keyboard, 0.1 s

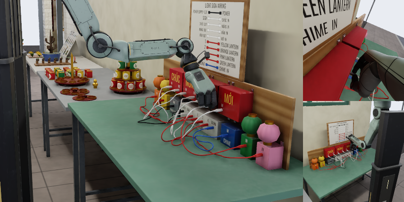R 239 416 1641, 18 95 25, 37 17 -91, 0, tips 18 46 128, 24 67 132, 8 54 76, -14 52 67. Base. Camera 546, 0 23 97, 100 -2 0

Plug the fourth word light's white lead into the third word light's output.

> r1
